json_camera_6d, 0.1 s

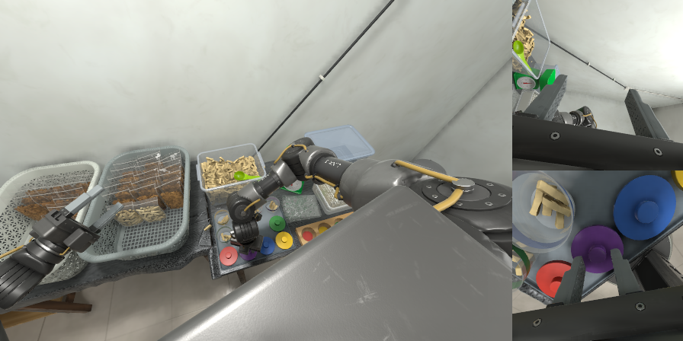R -33 310 765, 0 62 78, 97 20 -16, 34. L -375 74 486, 49 -68 54, 0 -62 -79, 75. Base. Head -30 52. Camera 839, 0 -62 -79
{"right": {"position": [-0.033, 0.310, 0.765], "rotation": [0.253, -0.759, 0.600, 0.967, 0.195, -0.161], "gripper": 0.034}, "left": {"position": [-0.375, 0.074, 0.486], "rotation": [-0.869, -0.388, 0.306, -0.002, -0.617, -0.787], "gripper": 0.075}, "base": [0.000, 0.000, 0.000], "head": [-0.525, 0.906]}

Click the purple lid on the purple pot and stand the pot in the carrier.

{"right": {"position": [-0.033, 0.322, 0.778], "rotation": [0.253, -0.759, 0.599, 0.967, 0.197, -0.158], "gripper": 0.034}, "left": {"position": [-0.375, 0.074, 0.486], "rotation": [-0.869, -0.388, 0.306, -0.002, -0.616, -0.788], "gripper": 0.075}, "base": [0.000, 0.000, 0.000], "head": [-0.524, 0.906]}
